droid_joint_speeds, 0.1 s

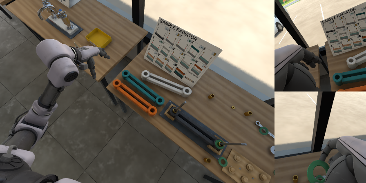R joints 6 56 97 37 -65 70, 533 -578 296, 29 29 -91, 61 -79 -6, 26, tips 16 18 109, 23 74 110, 5 45 63, -12 43 56, -28 40 51. L joints 6 36 136 38 -93 33, 450 311 336, 0 -20 -98, -100 0 0, 96, tips 15 12 123, 26 -105 124, 5 -106 125, -16 -106 122, -40 -102 103. Torso joints 602. Base. Head 23 69. Camera 211 22 869, 33 14 -93, 40 -92 0

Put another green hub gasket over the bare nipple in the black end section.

[0.03, 0.02, -0.04, 0.03, 0.01, -0.03, 0.89, 0.000, 0.000, 0.000, 0.000, 0.000, 0.000, 0.000, 0.000, 0.000, 0.000, 0.000, 0.000, 0.000, 0.000, 0.000, 0.04, -0.13, 0.00, -0.07, -0.08, -0.06, 0.00, 0.000, 0.000, 0.000, 0.000, 0.000, 0.000, 0.000, 0.000, 0.000, 0.000, 0.000, 0.000, 0.000, 0.000, 0.000, 0.000, -0.006, 0.294, -0.14, 0.00, 0.00]
